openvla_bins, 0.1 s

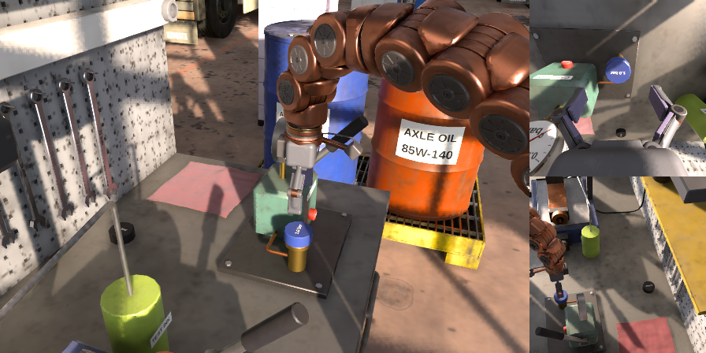R 70 43 855, 0 87 49, -28 47 -84, 96. Camera 648, 1 -87 -49

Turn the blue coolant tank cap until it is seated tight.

done
